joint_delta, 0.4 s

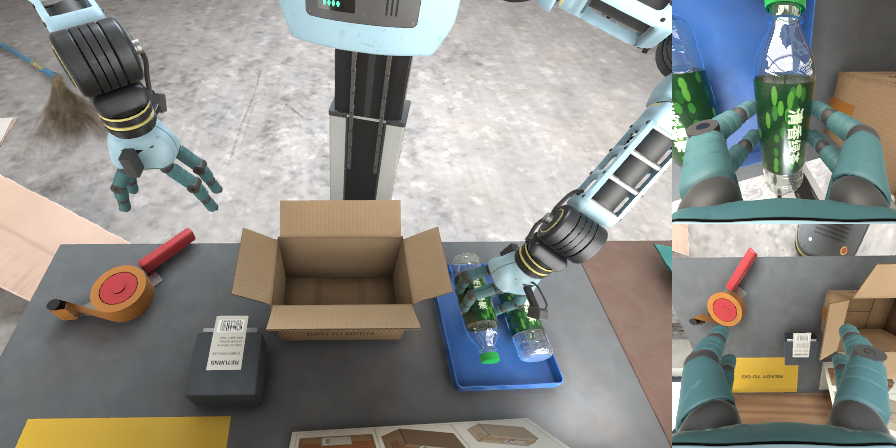R joints 97 52 -101 105 -87 84 127, 471 -214 311, -1 0 -100, -26 96 0, 112, tips 19 -66 131, 19 66 131, -19 66 131, -19 -66 131. L joints 73 72 -117 98 -83 35 -55, 399 318 90, 11 -32 -94, 28 -90 34, 53, tips 19 34 131, 19 -35 131, -19 -35 131, -19 34 131. Torso joints 841. Base. Camera 781 127 739, -59 -15 -79, -25 97 1

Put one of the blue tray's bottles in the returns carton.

R500499500499500500500500 L586630545668392606764485t500496500i500507499m500507499r500493499 B500500500
